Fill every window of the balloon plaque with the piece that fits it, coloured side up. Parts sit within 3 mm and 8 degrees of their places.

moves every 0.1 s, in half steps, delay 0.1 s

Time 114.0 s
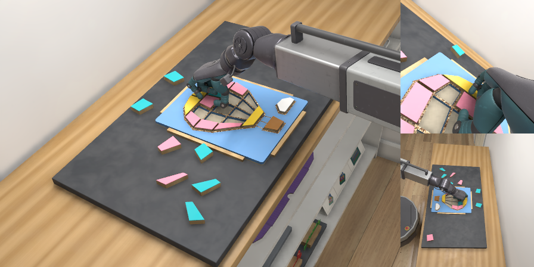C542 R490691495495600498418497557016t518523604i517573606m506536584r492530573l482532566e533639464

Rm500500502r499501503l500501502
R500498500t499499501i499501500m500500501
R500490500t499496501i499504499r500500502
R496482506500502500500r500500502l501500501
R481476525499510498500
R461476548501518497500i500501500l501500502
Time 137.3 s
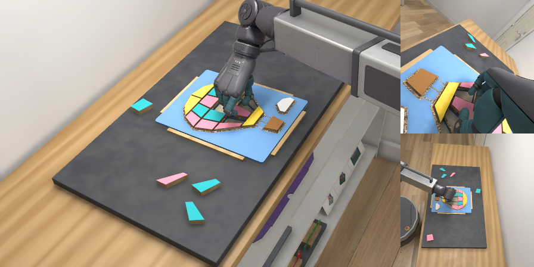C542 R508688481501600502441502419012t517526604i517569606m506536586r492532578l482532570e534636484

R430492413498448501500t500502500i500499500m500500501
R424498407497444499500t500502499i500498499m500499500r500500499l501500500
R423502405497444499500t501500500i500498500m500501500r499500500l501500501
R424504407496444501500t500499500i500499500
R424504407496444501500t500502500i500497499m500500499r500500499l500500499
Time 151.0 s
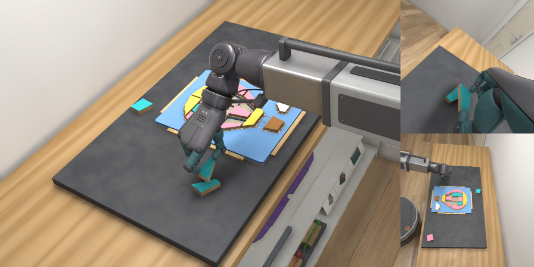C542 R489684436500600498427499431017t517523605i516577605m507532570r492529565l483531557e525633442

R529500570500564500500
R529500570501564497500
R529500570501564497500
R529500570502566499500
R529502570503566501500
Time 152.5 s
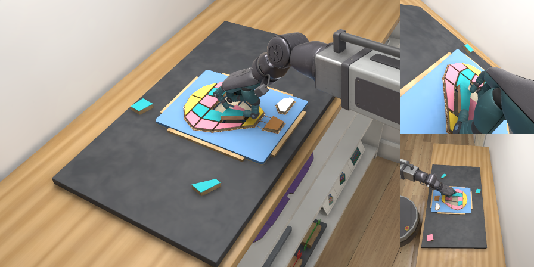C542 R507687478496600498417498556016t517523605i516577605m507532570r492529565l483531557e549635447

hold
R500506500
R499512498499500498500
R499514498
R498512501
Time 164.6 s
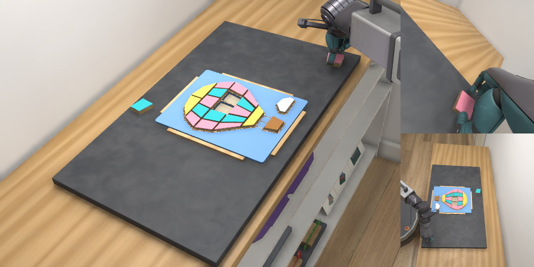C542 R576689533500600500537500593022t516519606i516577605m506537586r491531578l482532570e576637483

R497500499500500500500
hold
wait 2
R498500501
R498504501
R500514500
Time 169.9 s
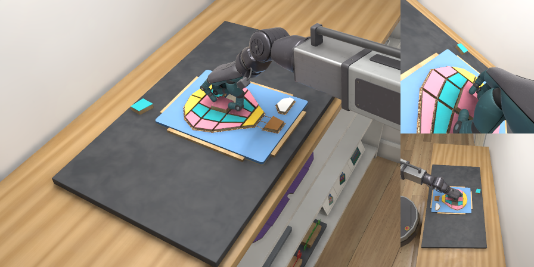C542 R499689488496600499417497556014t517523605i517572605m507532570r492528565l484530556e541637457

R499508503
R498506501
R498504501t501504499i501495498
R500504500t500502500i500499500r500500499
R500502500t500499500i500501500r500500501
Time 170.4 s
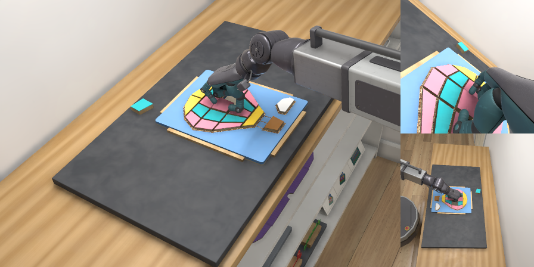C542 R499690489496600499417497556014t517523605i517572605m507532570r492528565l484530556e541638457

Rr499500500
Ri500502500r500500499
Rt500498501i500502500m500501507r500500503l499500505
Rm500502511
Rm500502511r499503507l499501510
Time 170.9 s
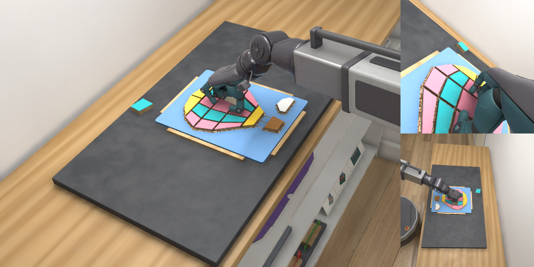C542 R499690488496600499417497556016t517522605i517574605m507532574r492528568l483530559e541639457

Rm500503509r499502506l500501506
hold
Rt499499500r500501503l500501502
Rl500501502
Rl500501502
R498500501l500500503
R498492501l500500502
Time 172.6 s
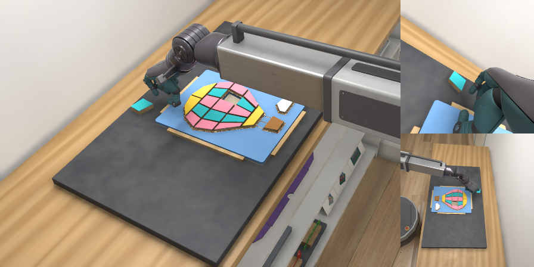C542 R459686495499600499431500572017t517523604i517573605m506536587r492532578l482532570e504635461

R430520510502510499500
R464516505
hold
R500500500500500500500
hold
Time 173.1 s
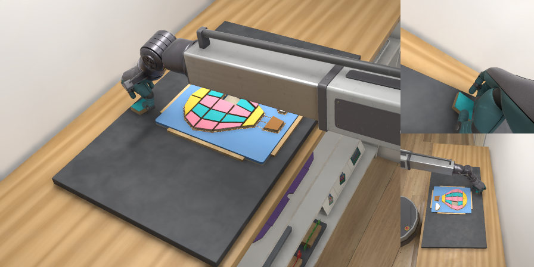C542 R447689497500600500436500576017t517523604i517573605m506536587r492532578l482532570e487637463

hold
R500510500
R502518499
R501518502
R501510502
R500506500
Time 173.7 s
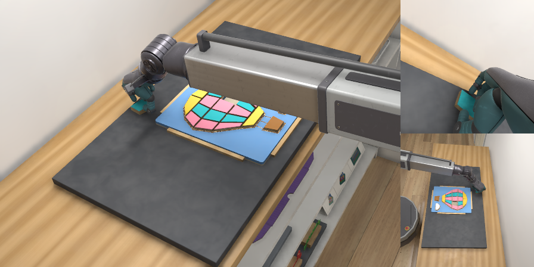C542 R447691497500600500436500576017t517523604i517573605m506536587r492532578l482532570e487640463

R500502500t500501500i500498500
Rt500505500i500495500
hold
Rt501504500i501495500
Rt500498500i500499500
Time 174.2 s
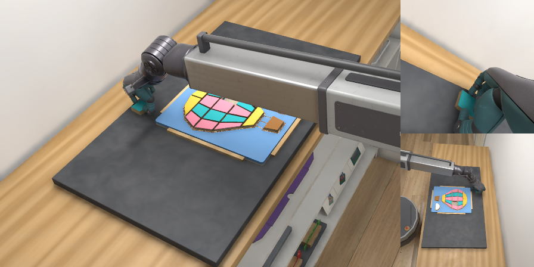C542 R447692497500600500436500576012t517526604i517570605m506536587r492532578l482532570e487640463

Rt500501499i500498499m500500498r500499498l501500499
Rt500504498i500495498m500498496r500499496l502499496
R500496500i501495498m500498496
R500488500t501505498i501495498m500498496r500499496l502499496
R500476500i501494498m500498496r500499496l501499496
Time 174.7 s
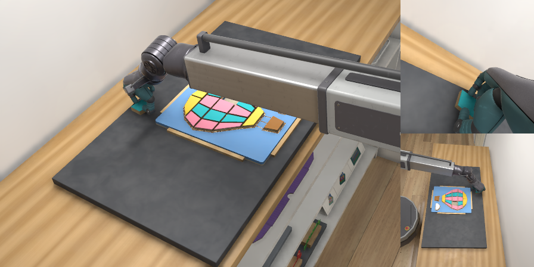C542 R447692497500600500436500576010t517526604i517568605m506535584r492531575l483531567e487640463

R500470500m500498496r500499496l501499496
R500478500m500499496r500499496l501499496
Rt499504499m500499496r500499496l501500496
Rm500499496r500499496
Rm501499496r500499496
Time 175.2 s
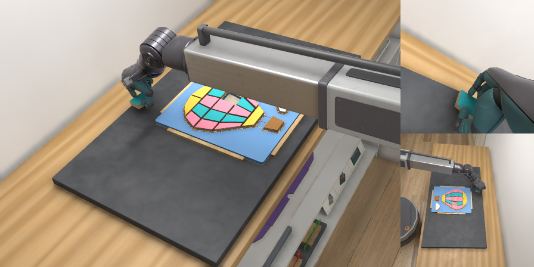C542 R447687497500600500436500576009t518526604i518568605m506532578r492529570l484530561e487636462

R503500501500498500500m501499496r500499496l500501498
R520494502501484502500
R541488503499466503500m500500497r500500496
R564486502498450501500
R575488503498438501500
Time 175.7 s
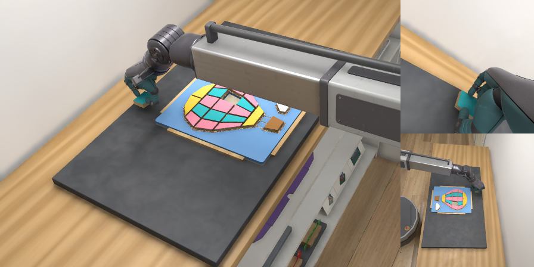C542 R451686497500600500427500568008t517526605i518568605m507531572r492528566l483531557e493635465

R579494504499434503500m500501498r500501498
R579498504497432503500
R578500502496432501500
R579500504496432501500
R579500504496432501500
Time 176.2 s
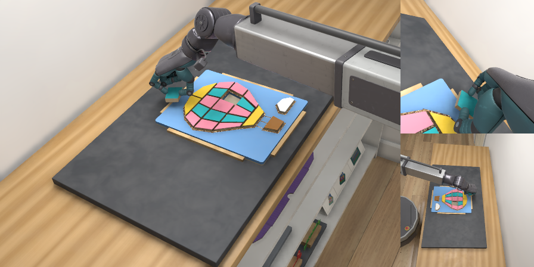C542 R471684497499600499402499517009t517526605i518568605m507532569r493529564l483531557e515633478

R577500503496434499500
R577500503496434499500
R579500504496432499500
R579504504495432497500
R575508503497434497500
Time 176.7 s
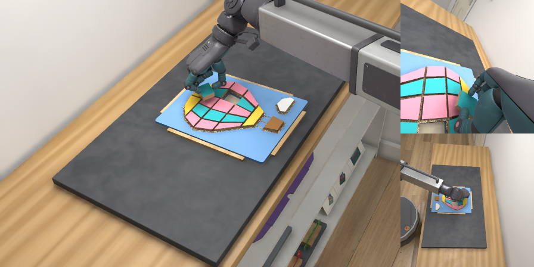C542 R492684498499600497409498459009t517526605i518568605m507532569r493529564l483531557e529634493

R561512501497446497500
R547512502497460497500
R525508500497478497500
hold
R500502500
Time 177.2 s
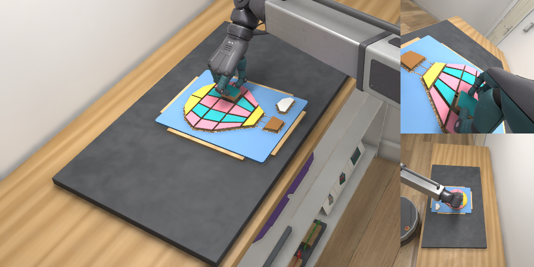C542 R506686498502600495434498425009t517526605i518568605m507532569r493529564l483531557e533636502

hold
hold
hold
R500506500
R500512500500502500500
R500512500
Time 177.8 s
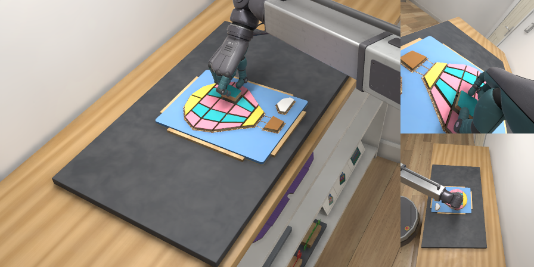C542 R506687498503600495434498425009t517526605i518568605m507532569r493529564l483531557e532637502

R497510499
R498508501
R498508501
R500506500
R499506498t500503498i501495498
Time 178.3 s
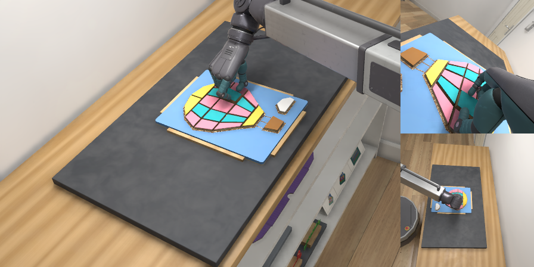C542 R506690498502600495433498426009t517526605i518568605m507532569r493529564l483531557e533639502

Rt500501499i500498499r500500499
Rt500499500i500501500r500500499
Rr499500500
Rt500498500i500501500r499500500
Rt500498500i500503500m500501507r500500503l500500505
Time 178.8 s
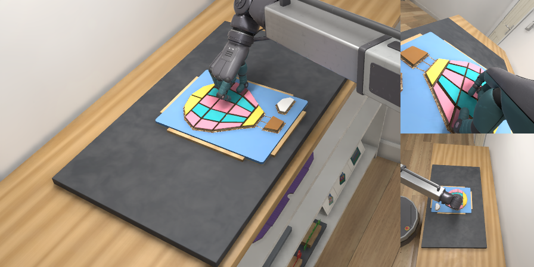C542 R506690498502600495433498426010t517526604i518569605m507532569r493529565l483531557e533639502

Rm499501511r500501506
Rm499503512l499501509
Rm499503509l499501506
Rm500502507r499501503
Rm500501503r499501503l500501502
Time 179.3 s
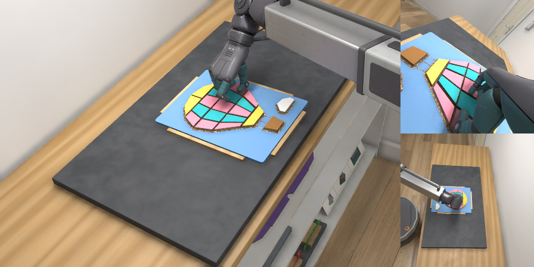C542 R506690498502600495433498426014t517524604i518572605m506535582r492530571l482531565e533639502

Rm500501503r499501503l500501502
Rr500501503l500501502
R498498501t499499500i499501500r500501503
R498490501t499496501i499505500r500500502l501500501
R501478502502504499500t499494502i499507500r500500502l501500503
R506458504502514499500
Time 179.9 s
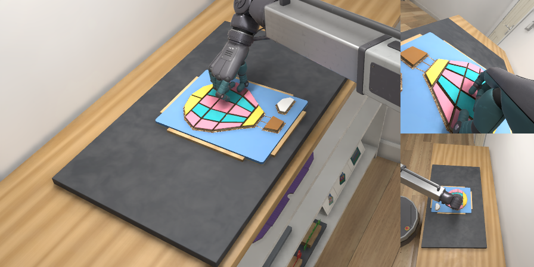C542 R506690498503600495433498426017t517522605i517573605m506536587r491532577l481533568e533639502

R512440511503528501500l500500501
R519430515505540503500l500500501
R522430516505548503500
R523430518504552501500
R521434519504550501500
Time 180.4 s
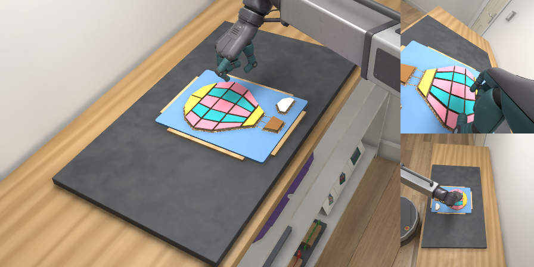C542 R510675501500600498416499446025t516518606i516579605m506536587r491532578l482532570e542625498

R518454515504542499500
R514476510502530499500
R506492506502516499500
hold
hold
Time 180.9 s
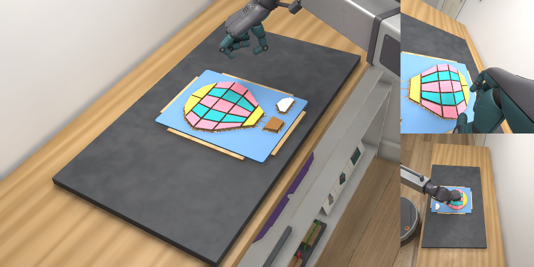C542 R514665504500600500403500476025t516518606i516579605m506536587r491532578l482532570e551616492

R498500501500500500500
hold
hold
hold
hold
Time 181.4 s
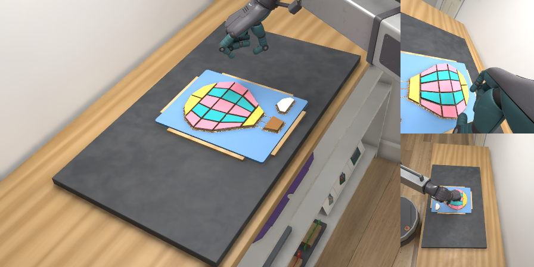C542 R514665504500600500403500477025t516518606i516579605m506536587r491532578l482532570e551616492

hold
hold
hold
hold
hold
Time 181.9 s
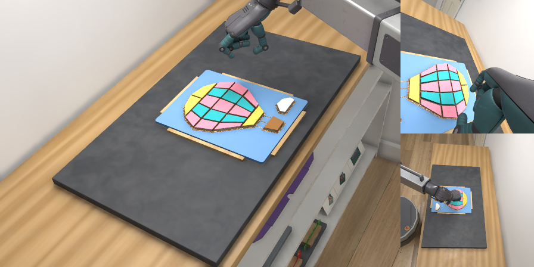C542 R514665504500600500403500477025t516518606i516579605m506536587r491532578l482532570e551616492

done
